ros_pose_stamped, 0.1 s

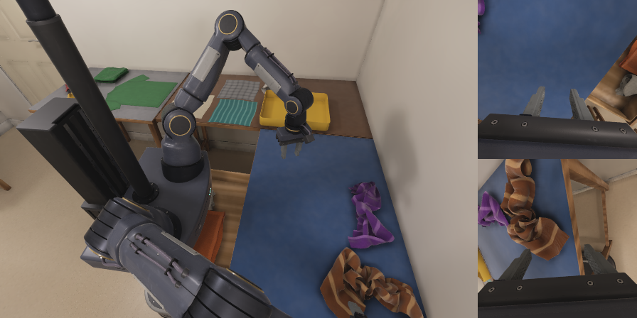R 613 -278 867, 13 56 -82, -17 -80 -57, 92. L 461 219 981, 0 -1 -100, -93 -37 0, 43. Base. Camera 382 -400 1589, -13 68 -72, 99 14 -5
right_pose: {position: {x: 0.6132, y: -0.2780, z: 0.8674}, orientation: {x: -0.948, y: 0.102, z: -0.038, w: 0.298}}
right_gripper: {position: 0.0920}
left_pose: {position: {x: 0.4613, y: 0.2190, z: 0.9812}, orientation: {x: 0.827, y: -0.563, z: 0.002, w: 0.002}}
left_gripper: {position: 0.0430}
base: {forward: 0.0000, left: 0.0000, turn_left: 0.000}

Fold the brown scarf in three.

right_pose: {position: {x: 0.6147, y: -0.2800, z: 0.8675}, orientation: {x: -0.925, y: 0.113, z: -0.047, w: 0.360}}
right_gripper: {position: 0.0945}
left_pose: {position: {x: 0.4612, y: 0.2192, z: 0.9811}, orientation: {x: 0.827, y: -0.562, z: 0.001, w: 0.002}}
